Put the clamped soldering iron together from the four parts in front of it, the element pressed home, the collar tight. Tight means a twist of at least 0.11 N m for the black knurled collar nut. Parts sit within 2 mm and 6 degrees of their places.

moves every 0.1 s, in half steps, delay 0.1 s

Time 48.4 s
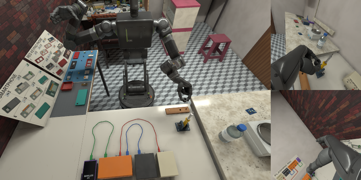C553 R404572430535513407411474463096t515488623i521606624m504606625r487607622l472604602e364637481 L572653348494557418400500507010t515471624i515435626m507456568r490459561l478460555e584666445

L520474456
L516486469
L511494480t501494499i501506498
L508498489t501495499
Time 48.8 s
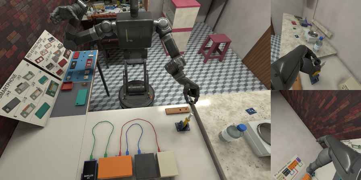C553 R404572429535513407411474463096t515488623i521606624m504606625r487607622l472604602e364637481 L575648340494558418400500507010t515471624i515435626m507456568r490459561l478460555e583662441

hold
Li500505499
Lt500494499
hold
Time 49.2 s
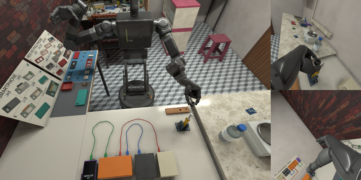C553 R404572429535513407411474463096t515488623i521606624m504606625r487607622l472604602e364637481 L576648339494557418400500507010t516471625i515436625m507456568r490459561l478460555e582662441

L503498500
hold
L501498499
L501498487
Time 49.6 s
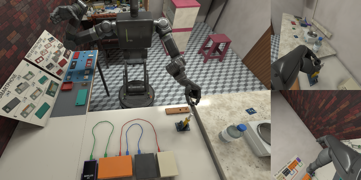C553 R404572429535513407411474463096t515488623i521606624m504606625r487607622l472604602e364637481 L576648339494557418400500507010t516471625i515435626m507457568r490459561l478460555e582662441

L501498473
L499500458
L498502453e478470476
L499502463506500500500
